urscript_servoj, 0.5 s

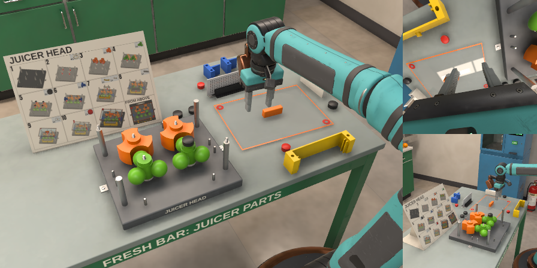R joints -1 -16 114 0 82 8, 488 6 150, 0 1 -100, 14 99 1, 55. Base. Camera -252 559 884, 66 -32 -68, -45 -89 -1
servoj([-0.0096, -0.2853, 1.9904, 0.0080, 1.4331, 0.1458])
rq_move(128)
set_base([0.000, 0.000, 0.0000])

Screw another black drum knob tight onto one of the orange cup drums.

servoj([0.3311, -0.2229, 1.9818, 0.0021, 1.3846, -0.5940])
set_base([0.000, 0.000, -0.0001])
